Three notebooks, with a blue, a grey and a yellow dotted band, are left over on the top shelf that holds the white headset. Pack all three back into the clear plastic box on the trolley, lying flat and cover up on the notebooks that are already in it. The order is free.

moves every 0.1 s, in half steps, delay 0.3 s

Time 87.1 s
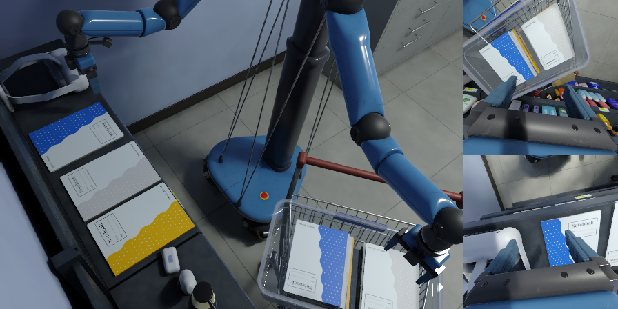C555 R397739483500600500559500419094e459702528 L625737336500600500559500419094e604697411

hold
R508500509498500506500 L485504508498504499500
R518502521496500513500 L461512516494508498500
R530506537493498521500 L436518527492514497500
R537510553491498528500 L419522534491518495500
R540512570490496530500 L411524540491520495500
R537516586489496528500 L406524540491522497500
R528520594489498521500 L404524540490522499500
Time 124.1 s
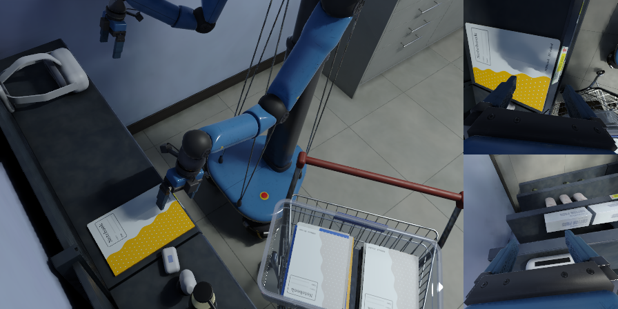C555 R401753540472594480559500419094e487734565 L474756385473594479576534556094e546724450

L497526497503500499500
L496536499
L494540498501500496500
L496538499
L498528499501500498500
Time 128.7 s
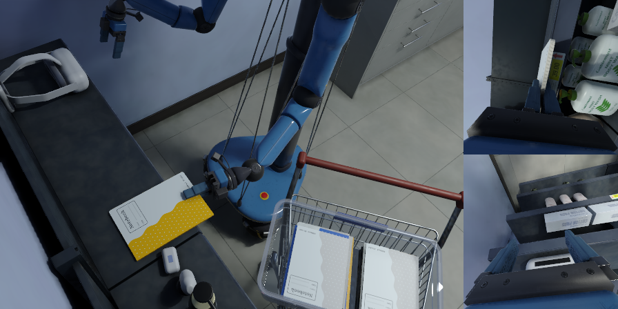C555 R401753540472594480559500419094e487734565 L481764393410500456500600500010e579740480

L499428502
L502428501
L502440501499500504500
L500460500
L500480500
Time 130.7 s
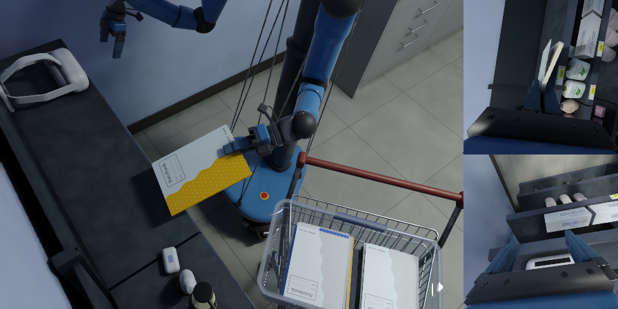C555 R401753540472594480559500419094e487734566 L512728412408534479530593521010e586739495

L606492491510486489500
L606506474508480490500
L600520460504474493500
L594530447499470496500
L590540439495468496500
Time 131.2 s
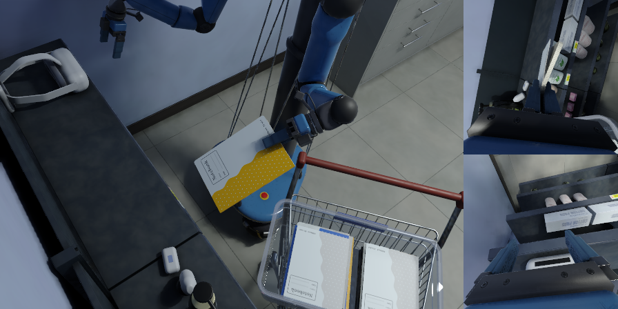C555 R401753540472594480559500419094e487734565 L543724413416550477539584538010e582740491

L585546436493466496500
L581552434493464496500
L577556435493464496500
L573560434491464497500
L570564435491464497500
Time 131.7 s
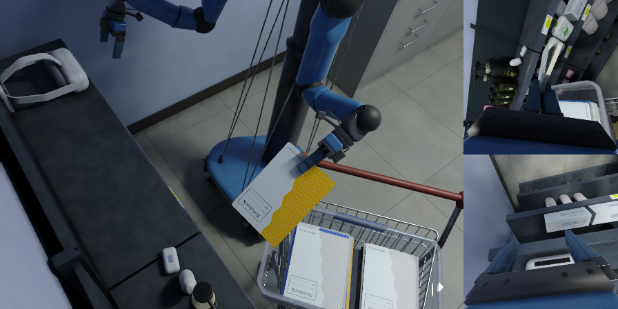C555 R401753539472594480559500419094e487734565 L567735396430553452530583547010e580740491

L567568438491464497500
L564570441491466497500
L552566452491472497500
L535558465493480496500
L520540479497490497500
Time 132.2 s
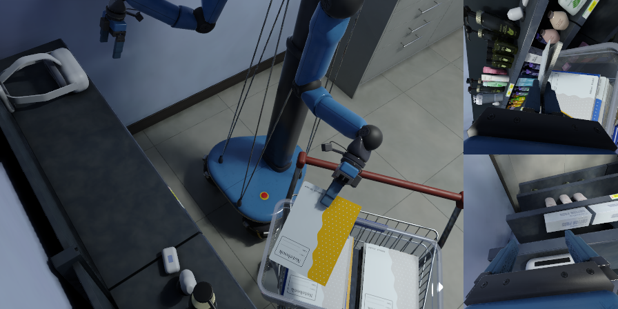C555 R401753539472594480559500419094e487734565 L586753379452550428516586549010e579740492

L507518492498496499500
hold
hold
hold
hold
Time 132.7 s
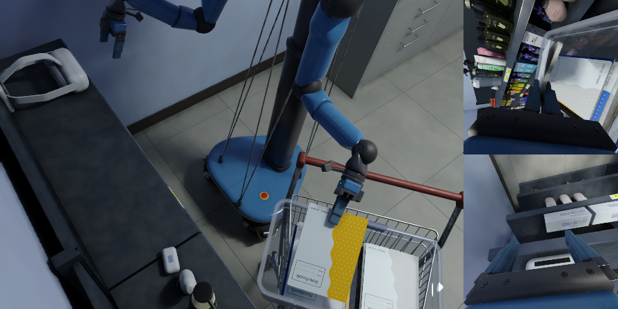C555 R401753539472594480559500419094e487734565 L591762374460550423513586549010e580740491

L499510496
L498524493
L499536491
L497540489
L497536491
L497532495503500499527
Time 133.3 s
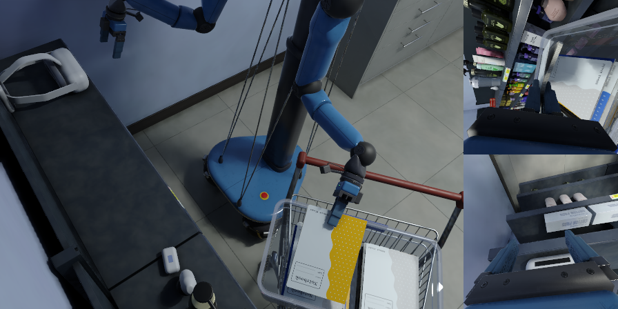C555 R401753539472594480559500419094e487734566 L590765373460549423513587548010e580740491

L502534507514500496500
L506538519526500492540
L506546521532500492540
L503544511534500492540
L502546501535500491540
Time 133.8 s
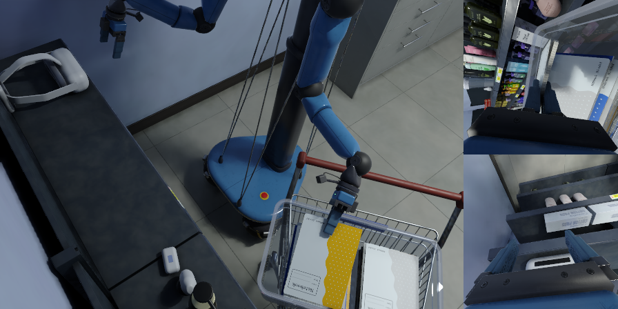C555 R401753539472594480559500419094e487734565 L590775371461553425514584552011e581740489

L499546496535500491540
L501540498535500491500
L503534505533500490500
L503526511532500492500
L502516513532500492500
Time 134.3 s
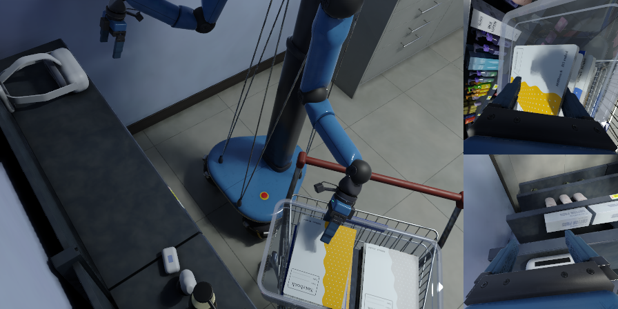C555 R401753539472594480559500419094e487734565 L591789374467579448521560577090e585740479

L503508511528500492500
L503506509521500494500
hold
L501500503
hold
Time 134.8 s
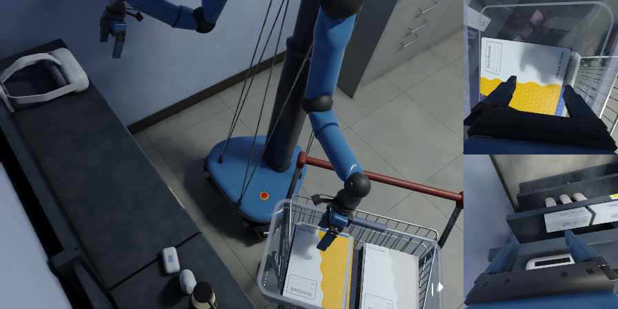C555 R401753540472594480559500419094e487734566 L591795376474593472525534591094e587739470

L500498500500500500500
L500494500
L500472500
L500444500
L501418503
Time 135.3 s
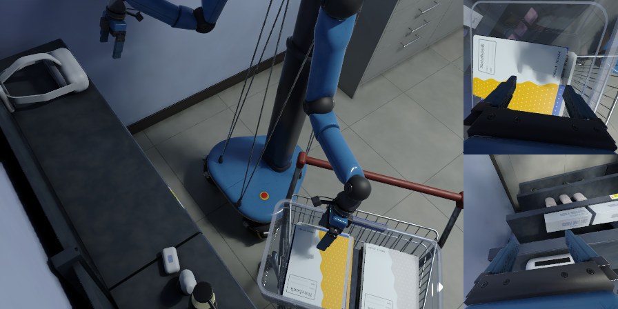C555 R401753540472594480559500419094e487734565 L592795377475594475525531591094e587738469

L501400504497500501500
L503394509493500502500
L505396516489500503500
L504412518488500504500
L503432516490502505500
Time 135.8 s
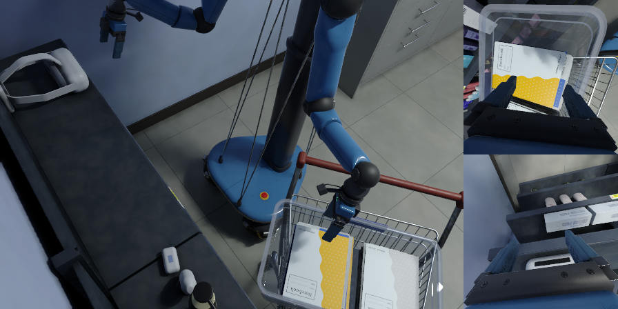C555 R401753539472594480559500419094e487734565 L592775377475593473525533591094e587738469

L501464509
L499490502
hold
hold
hold
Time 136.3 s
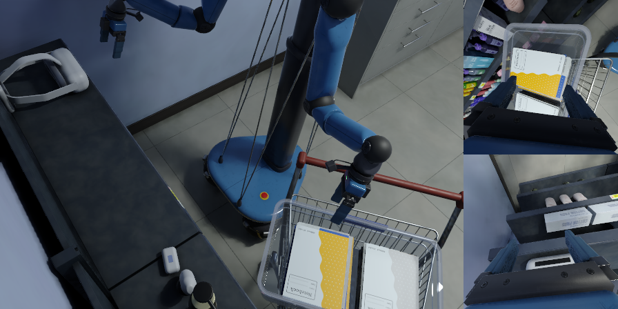C555 R401753540472594480559500419094e487734565 L593757381472590466525541588094e587739470

hold
hold
hold
hold
hold
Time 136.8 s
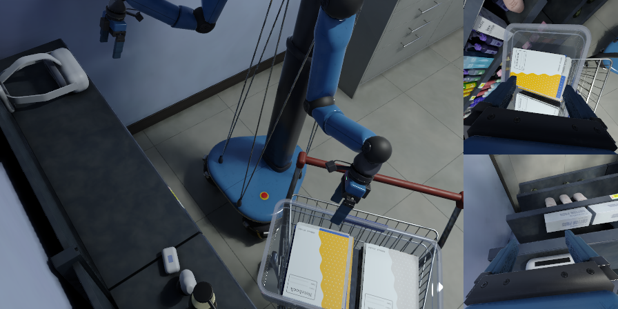C555 R401753540472594480559500419094e487734565 L593757381472590466525541588094e587739470

hold
hold
hold
hold
hold
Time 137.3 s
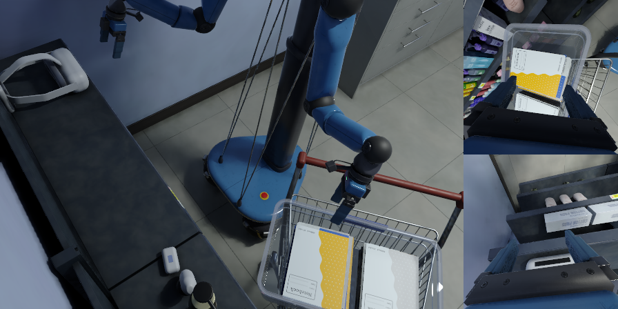C555 R401753540472594480559500419094e487734565 L593757381472590466525541588094e587739470

done
